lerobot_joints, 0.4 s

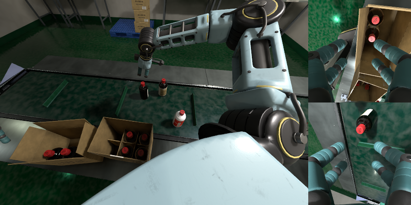R joints 119 45 -126 101 -94 60 93, 572 -230 1087, 40 -5 -92, -72 61 -34, 44, tips 19 -30 131, 19 30 131, -19 30 131, -19 -30 131. L joints 134 71 -128 103 -72 100 8, 409 373 1141, -17 1 -99, 93 -34 -17, 44, tips 18 30 131, 19 -30 131, -19 -30 131, -19 30 131. Torso joints 795. Base. Head -30 56. Camera 115 -34 1483, 48 -28 -83, -50 -87 0
{"right_j1.pos": 119.0, "right_j2.pos": 45.3, "right_j3.pos": -125.8, "right_j4.pos": 100.8, "right_j5.pos": -94.0, "right_j6.pos": 60.3, "right_j7.pos": 93.5, "right_grip.pos": 40, "right_thumb_x.pos": 18.5, "right_thumb_y.pos": -30.2, "right_thumb_z.pos": 130.7, "right_index_x.pos": 18.6, "right_index_y.pos": 30.2, "right_index_z.pos": 130.8, "right_middle_x.pos": -18.6, "right_middle_y.pos": 29.8, "right_middle_z.pos": 131.1, "right_ring_x.pos": -18.6, "right_ring_y.pos": -30.2, "right_ring_z.pos": 130.8, "left_j1.pos": 134.2, "left_j2.pos": 70.7, "left_j3.pos": -128.5, "left_j4.pos": 103.2, "left_j5.pos": -72.1, "left_j6.pos": 99.8, "left_j7.pos": 8.3, "left_grip.pos": 39, "left_thumb_x.pos": 18.4, "left_thumb_y.pos": 29.9, "left_thumb_z.pos": 131.1, "left_index_x.pos": 18.6, "left_index_y.pos": -30.0, "left_index_z.pos": 131.3, "left_middle_x.pos": -18.6, "left_middle_y.pos": -30.2, "left_middle_z.pos": 131.5, "left_ring_x.pos": -18.6, "left_ring_y.pos": 30.2, "left_ring_z.pos": 131.2, "t1.pos": 794.9, "forward.pos": 0.0, "left.pos": 0.0, "turn_left.pos": 0.0, "pan.pos": -29.9, "tilt.pos": 55.9}

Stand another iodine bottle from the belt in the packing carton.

{"right_j1.pos": 105.8, "right_j2.pos": 40.5, "right_j3.pos": -124.9, "right_j4.pos": 90.3, "right_j5.pos": -100.1, "right_j6.pos": 52.7, "right_j7.pos": 93.4, "right_grip.pos": 40, "right_thumb_x.pos": 18.5, "right_thumb_y.pos": -29.6, "right_thumb_z.pos": 130.4, "right_index_x.pos": 18.6, "right_index_y.pos": 30.2, "right_index_z.pos": 130.8, "right_middle_x.pos": -18.6, "right_middle_y.pos": 29.7, "right_middle_z.pos": 130.6, "right_ring_x.pos": -18.6, "right_ring_y.pos": -30.2, "right_ring_z.pos": 130.8, "left_j1.pos": 134.2, "left_j2.pos": 70.7, "left_j3.pos": -128.5, "left_j4.pos": 103.2, "left_j5.pos": -72.1, "left_j6.pos": 99.7, "left_j7.pos": 8.3, "left_grip.pos": 40, "left_thumb_x.pos": 18.4, "left_thumb_y.pos": 30.5, "left_thumb_z.pos": 131.0, "left_index_x.pos": 18.6, "left_index_y.pos": -30.5, "left_index_z.pos": 131.2, "left_middle_x.pos": -18.6, "left_middle_y.pos": -30.3, "left_middle_z.pos": 131.4, "left_ring_x.pos": -18.6, "left_ring_y.pos": 30.2, "left_ring_z.pos": 131.1, "t1.pos": 795.3, "forward.pos": 0.0, "left.pos": 0.0, "turn_left.pos": 0.0, "pan.pos": -29.8, "tilt.pos": 55.9}
